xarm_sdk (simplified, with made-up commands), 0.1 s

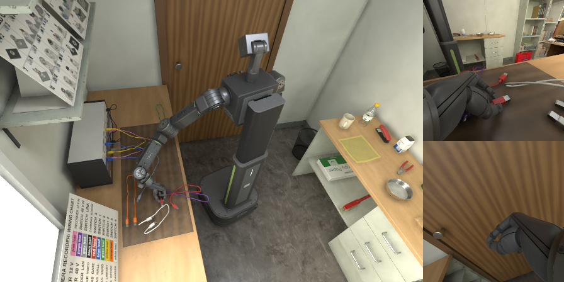R 500 -180 201, 56 74 -37, 76 -64 -11, 0, tips 10 36 103, 17 43 105, 5 36 58, -8 35 51, -18 33 46. L -125 616 17, -61 16 -78, 28 96 -2, 3, tips 13 -27 104, 13 -49 105, 6 -37 55, -8 -34 49, -18 -33 45. Base. Camera -759 769 1282, 53 -37 -76, -49 -87 8
right.set_servo_cartesian([500.0, -179.8, 201.3, -163.0, -67.0, 34.1])
right.set_gripper_position(0)
right.move_thumb(9.9, 36.3, 103.4)
right.move_index(16.7, 42.6, 105.1)
right.move_middle(5.5, 36.4, 57.7)
right.move_ring(-8.2, 34.9, 51.3)
right.move_little(-18.3, 33.3, 46.5)
left.set_servo_cartesian([-124.7, 616.0, 17.0, -178.2, -38.9, 162.8])
left.set_gripper_position(36)
left.move_thumb(12.9, -26.9, 103.7)
left.move_index(13.2, -49.2, 105.0)
left.move_middle(5.6, -36.7, 54.9)
left.move_ring(-7.8, -33.6, 49.4)
left.move_little(-17.5, -33.0, 44.9)
base.move(0.0, 0.0, 0.0)

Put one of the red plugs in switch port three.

right.set_servo_cartesian([499.8, -179.9, 201.3, -162.9, -67.0, 34.1])
right.move_thumb(10.9, 38.2, 102.0)
right.move_index(16.5, 39.7, 104.2)
right.move_middle(5.4, 36.4, 57.6)
right.move_ring(-8.2, 35.0, 51.2)
right.move_little(-17.9, 33.3, 47.0)
left.set_servo_cartesian([-124.8, 616.3, 25.8, -178.4, -39.0, 159.6])
left.set_gripper_position(0)
left.move_thumb(14.9, -42.9, 98.7)
left.move_index(16.2, -33.3, 99.0)
left.move_middle(5.6, -37.7, 53.1)
left.move_ring(-7.9, -34.6, 48.2)
left.move_little(-17.5, -34.0, 43.7)
base.move(0.1, 0.2, 0.0)
